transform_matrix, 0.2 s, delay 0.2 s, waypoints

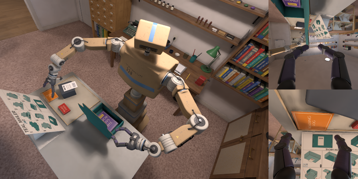R 587 -520 979, 53 -4 -85, 6 100 0, 126, tips 0 -72 146, 0 72 146. L 510 193 1199, 24 -91 -34, 97 25 0, 26, tips 0 22 146, 0 -21 147. Base. Camera 680 329 1932, -54 -29 -79, -63 76 15
right matrix: -0.845 0.061 0.532 0.587 0.049 0.998 -0.035 -0.520 -0.533 -0.004 -0.846 0.979; gripper: 0.126; thumb: 0.000 -0.072 0.146; index: 0.000 0.072 0.146
left matrix: -0.089 0.967 0.237 0.510 0.331 0.254 -0.909 0.193 -0.939 -0.003 -0.343 1.199; gripper: 0.026; thumb: 0.000 0.022 0.146; index: 0.000 -0.021 0.147
base: 0.000 0.000 0.000

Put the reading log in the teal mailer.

right matrix: -0.845 0.060 0.531 0.587 0.049 0.998 -0.035 -0.517 -0.533 -0.004 -0.846 0.979; index: 0.000 0.071 0.147
left matrix: -0.096 0.967 0.235 0.510 0.343 0.254 -0.904 0.194 -0.935 -0.007 -0.356 1.199
base: 0.000 -0.001 0.000
